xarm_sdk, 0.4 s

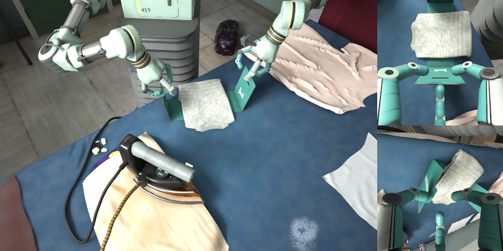R 406 73 116, -11 43 -90, -22 87 44, 47, tips 0 -31 134, 27 16 133, -28 16 133. L 334 345 139, 11 -43 -90, -72 -65 22, 44, tips 0 32 133, 28 -16 133, -23 -13 131. Base. Camera 1056 207 780, -60 -6 -80, -8 100 -1
right.set_servo_cartesian([406.4, 73.2, 115.6, 153.7, 0.0, -165.6])
right.set_gripper_position(281)
right.move_thumb(0.0, -30.9, 133.9)
right.move_index(27.3, 16.1, 133.4)
right.move_middle(-27.6, 16.1, 133.2)
left.set_servo_cartesian([333.6, 344.5, 139.2, 166.2, -22.7, -42.4])
left.set_gripper_position(265)
left.move_thumb(0.0, 32.1, 133.4)
left.move_index(27.6, -16.3, 133.2)
left.move_middle(-22.8, -13.0, 131.1)
base.move(0.0, 0.0, 0.0)

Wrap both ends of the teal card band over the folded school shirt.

right.set_servo_cartesian([393.0, 125.6, 106.4, 138.5, 0.1, -165.6])
right.set_gripper_position(294)
right.move_thumb(0.0, -33.6, 134.5)
right.move_index(27.8, 16.3, 133.5)
right.move_middle(-28.0, 16.3, 133.4)
left.set_servo_cartesian([352.9, 270.0, 132.4, 155.5, -35.3, -37.2])
left.set_gripper_position(307)
left.move_thumb(0.0, 32.4, 133.5)
left.move_index(28.0, -16.7, 133.4)
left.move_middle(-31.9, -18.4, 135.8)
